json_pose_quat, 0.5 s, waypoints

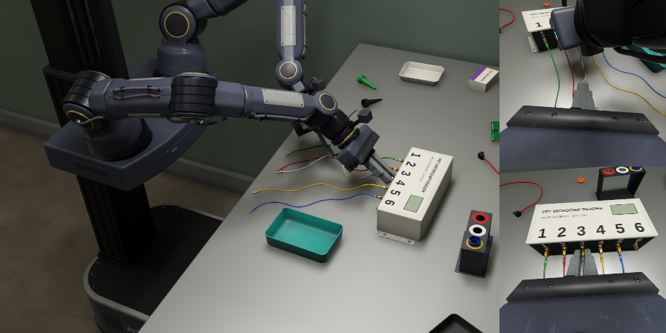R 730 -4 44, 77 -1 -64, 2 -100 4, 8. L 578 38 43, 71 -40 -58, -49 -87 1, 0. Camera 1182 -1253 1179, -43 65 -63, 87 48 -10
{"right": {"position": [0.730, -0.004, 0.044], "rotation": [0.014, 0.905, 0.016, 0.424], "gripper": 0.008}, "left": {"position": [0.578, 0.038, 0.043], "rotation": [0.118, 0.860, -0.221, 0.444], "gripper": 0.000}}

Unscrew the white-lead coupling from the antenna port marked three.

{"right": {"position": [0.729, -0.005, 0.044], "rotation": [0.017, 0.905, 0.019, 0.424], "gripper": 0.000}, "left": {"position": [0.578, 0.039, 0.043]}}
